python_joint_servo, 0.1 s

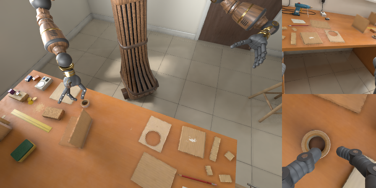R joints -31 55 97 37 -35 111, 402 -543 809, 49 -9 -87, -9 -99 6, 21, tips 0 -20 145, 23 102 129, 0 18 147, -23 102 129. L joints 38 31 36 103 -93 -1, 655 357 1015, 34 -92 -19, -91 -37 18, 126, tips 0 76 145, 23 -74 147, 0 -74 147, -23 -74 147. Torso joints 861. Camera 983 -354 1545, -51 19 -84, 39 92 -3
right.servo_j([-0.547, 0.967, 1.700, 0.641, -0.615, 1.942])
right.gripper.move(0.021)
right.move_thumb(0.000, -0.020, 0.145)
right.move_index(0.023, 0.102, 0.129)
right.move_middle(0.000, 0.018, 0.147)
right.move_ring(-0.023, 0.102, 0.129)
left.servo_j([0.656, 0.541, 0.637, 1.799, -1.619, -0.011])
left.gripper.move(0.126)
left.move_thumb(0.000, 0.076, 0.145)
left.move_index(0.023, -0.074, 0.147)
left.move_middle(0.000, -0.074, 0.147)
left.move_ring(-0.023, -0.074, 0.147)
torso.move(0.861)

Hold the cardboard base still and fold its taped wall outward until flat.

right.servo_j([-0.596, 1.021, 1.739, 0.625, -0.596, 2.020])
right.move_thumb(0.000, -0.021, 0.145)
right.move_index(0.023, 0.103, 0.130)
right.move_ring(-0.023, 0.103, 0.130)
left.servo_j([0.658, 0.540, 0.634, 1.798, -1.619, -0.012])
